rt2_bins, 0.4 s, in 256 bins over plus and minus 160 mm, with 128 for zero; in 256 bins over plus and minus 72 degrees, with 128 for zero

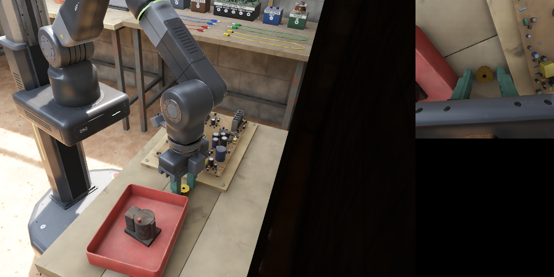R 605 -108 855, 0 0 -100, 5 100 0, 40. Camera 922 -502 1375, -44 67 -59, 81 59 6

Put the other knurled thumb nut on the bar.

0 128 128 129 128 128 128 207
